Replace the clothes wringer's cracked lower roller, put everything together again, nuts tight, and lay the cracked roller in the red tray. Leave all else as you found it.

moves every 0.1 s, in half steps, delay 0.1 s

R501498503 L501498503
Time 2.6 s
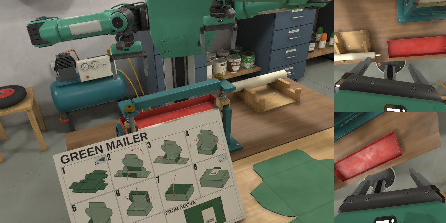C531 R454606503500600501401500486110e367563532 L542589516500600500401500487110e633545531

B500496502
B501487507
B501474515
B502461522
B503449527
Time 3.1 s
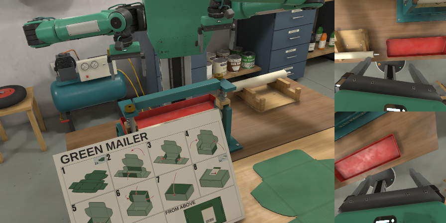C531 R450605499499600501402499482110e361563524 L537589515500600500402500483110e626545535

B504442531
B504437535
B505436536
B505437535
B504442532
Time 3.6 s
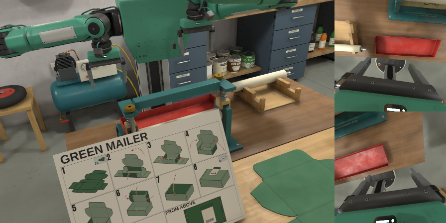C531 R432606485500600501405500470110e342563499 L516589512500600500404500471110e604545542

B503449528
B502459523
B502471517
B501484509
hold
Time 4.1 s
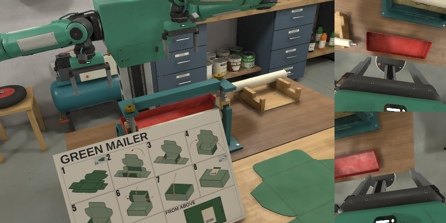C531 R423606476500600501407500463110e333563483 L505589509500600500407500464110e590546546

hold
hold
hold
hold
hold
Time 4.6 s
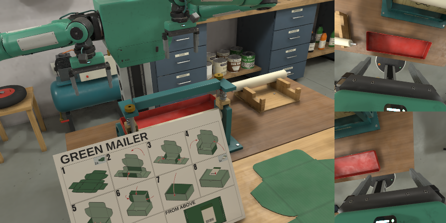C531 R423606476499600501407500463110e332563483 L505589509500600500407500464110e590545546

hold
hold
R511484489500540500460 L512498485500540500460
R520472476500582500460 L524498466500580500460
R528466468500602500460 L533500455499600502460
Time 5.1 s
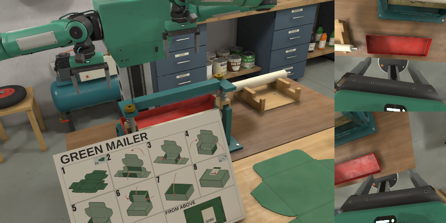C531 R425603473500600501400500491078e334562481 L507588505500600500400500491087e590548545

R528466468500606500460e529478481 L533500455499604502460e505526498
R524466471500608500500e524476483 L532498457500606500469
R524468473498608499500e526478484 L530496456498608499500e501506498
R524472471498608499500e527480485 L530498456498608499500e502498501
R524474471501608498500e527480485 L533498455498608499500e497504497
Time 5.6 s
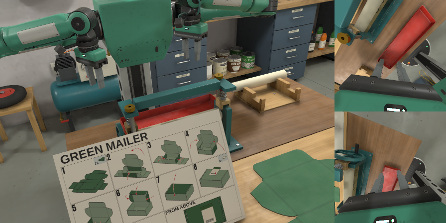C531 R432595464500600500437500578038e341556477 L516589493500600500436500577038e591552545

R524476473501608498500e527482487 L533498455497608501500e497514492
R524478471500608500500e527482485 L530498456499608502500e495512491
R528476468500602500500e532480485 L530498456498608499500e495490496
R530474462498596499500 L531498454498606499500e495490496
R535476456498598499500 L530496456498606499500e493502491
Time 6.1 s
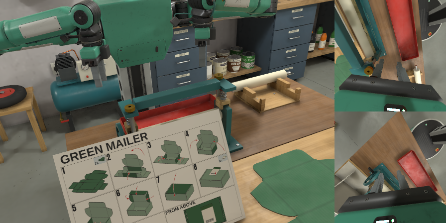C531 R439589455500600500526500596038e349550473 L524588480500600500528500596038e590552544

R539480451500604500500 L530498456498608499500e491512486
R539486451500606500500 L533498455497608501500e491512486
R535492454500608500500 L533498455497606501500e491514486
R535496456498608499500 L528498462498596499500e489510485
R534500457498608499500 L521498468498580499500e490506487
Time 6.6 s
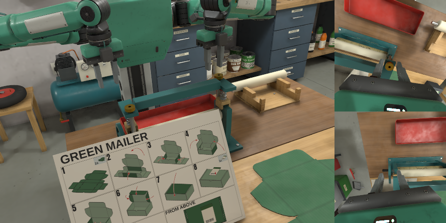C531 R449587442500600500595500533038e360545469 L533588468500600500594500534038e588555540

R534502457501608498500 L512498481498548499500
R535502456501608498500 L504498495500518500500
R535500456500608500500 L501498503500504500500
R534500457500608500500
R534500457500610500500
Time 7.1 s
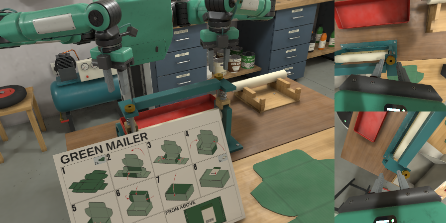C531 R458587430500600500579500439038e372543466 L534588465500600500599500512038e587555539

R534502457498608499500
R531502460498598499500e550488494
R525500469500582500500
R513498484500548500500
R504498495
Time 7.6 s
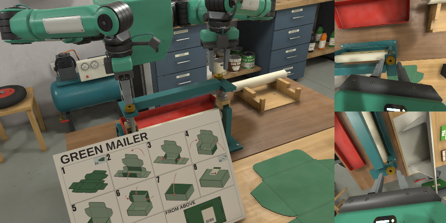C531 R465588420499600501513501401038e383540464 L534588465500600500599500512038e587555539

R497498501498502499500
hold
hold
R501498503
hold
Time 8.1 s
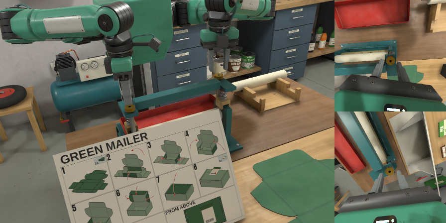C531 R465588420500600500512500401038e383540464 L534588465500600500599500512038e587555539

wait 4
R499496504 L499496504
hold
R499496504
hold
hold
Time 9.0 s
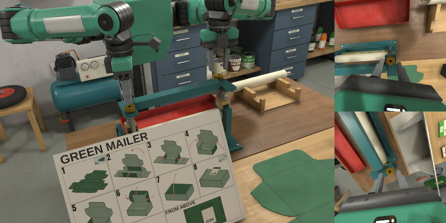C531 R465588420500600500513500401038e382540464 L534588465500600500599500512038e587555539

R499512504 L501510503
R498524506500502500500 L504520501499500497500
R496530505 L502526501
R497526503502500501500 L500524500
R499524504 L499522502
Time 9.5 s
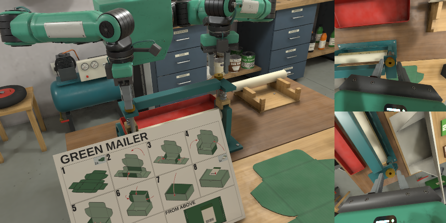C531 R464594421499600500512500401038e381543464 L535593465501600500599499512038e588557540

R500520504 L499518502
R500512504 L500510504
L499502504
R499498502 L499498502
hold
hold
